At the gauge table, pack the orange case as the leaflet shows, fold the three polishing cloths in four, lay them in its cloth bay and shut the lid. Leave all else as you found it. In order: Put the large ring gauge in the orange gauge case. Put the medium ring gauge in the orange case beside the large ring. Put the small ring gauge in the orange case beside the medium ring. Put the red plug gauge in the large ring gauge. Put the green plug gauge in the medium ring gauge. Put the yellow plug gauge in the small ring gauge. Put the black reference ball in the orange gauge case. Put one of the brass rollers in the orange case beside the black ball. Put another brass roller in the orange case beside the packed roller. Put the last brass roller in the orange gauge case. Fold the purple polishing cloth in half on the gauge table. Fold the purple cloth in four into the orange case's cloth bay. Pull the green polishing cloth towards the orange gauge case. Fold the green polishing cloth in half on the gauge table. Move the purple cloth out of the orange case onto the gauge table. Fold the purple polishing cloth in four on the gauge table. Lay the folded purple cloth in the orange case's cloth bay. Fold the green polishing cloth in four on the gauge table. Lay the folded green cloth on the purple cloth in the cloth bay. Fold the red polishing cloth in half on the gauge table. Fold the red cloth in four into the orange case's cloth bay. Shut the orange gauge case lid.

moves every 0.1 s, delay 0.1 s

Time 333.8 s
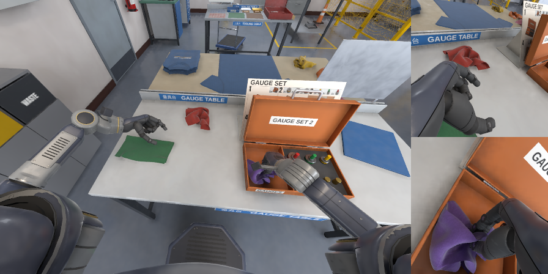C552 R562642319500600500518499598002t515534625i525550625m507554626r490541566l478540559e612602236 L451613343572564473466500406042t515492624i515414625m507456574r490460566l479461559e379588259 E505552

Rt501506499i498499500m500497499
Rt502521493i496492497m499491495r500500498l501500499
Rt504534485i494485493m498486491r500500497l501500497
Rt506541479i493480491m497482489
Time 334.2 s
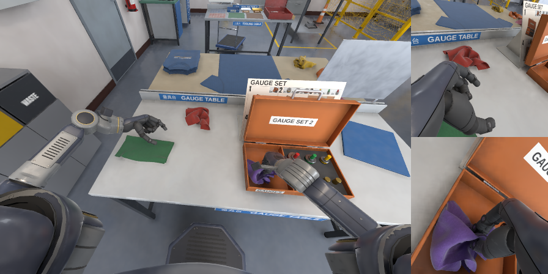C552 R562642319500600500518499598001t514535626i524551626m507551626r490541566l478540559e612602236 L451613343572564473466500406042t515492624i515414625m507456574r490460566l479461559e379588259 E505552

Rr500500497
Rr500500497l500500498
Rt506541479l500500498
Rm497482489r499500497l500500498
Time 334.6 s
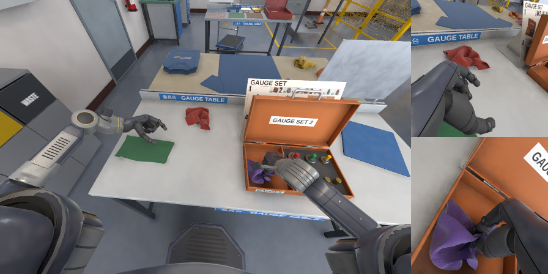C552 R562642319500600500518499598000t514536625i525548625m507550626r491540562l479540556e612602236 L451613343572564473466500406042t515492624i515414625m507456574r490460566l479461559e379588259 E505552

Rt506542479m497481489r499500497l500501498
Rl500501498
Rr500501497l500501498
Ri492482491m497481488l500501498
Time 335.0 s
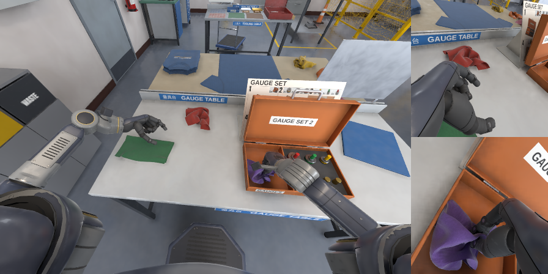C552 R562642319500600500518499598000t514536626i525548625m507550626r490540559l478541553e612602236 L451613343572564473466500406042t515492624i515414625m507456574r490460566l479461559e379588259 E505552

Rl500501498
Rr500501499
hold
Rr500501499
Rr500501499
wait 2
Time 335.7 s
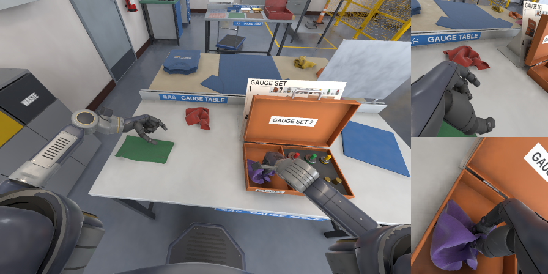C552 R562642319500600500518499598000t514536626i525548625m507550626r490543556l478542551e612602236 L451613343572564473466500406042t515492624i515414625m507456574r490460566l479461559e379588259 E505552

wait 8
R500493499
R499485499500499500500
R498477500500498500500
R497472501501498500500
